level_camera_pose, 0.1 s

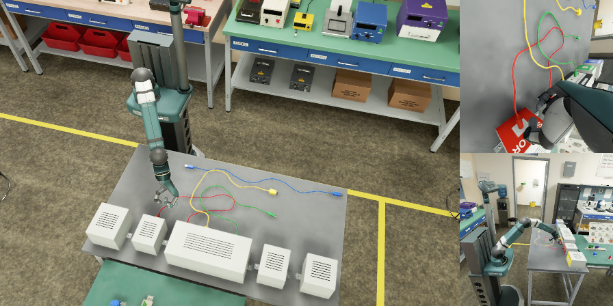R -290 1425 804, -47 69 -56, 88 43 -20, 10, tips 18 29 107, 18 65 107, 6 44 74. Base. Camera 2369, 0 79 61, 100 0 0
R427856451453569444588543480010t500500500i500500500m500500500 B500500500

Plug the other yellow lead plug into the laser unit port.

R428855452454569444588543480010
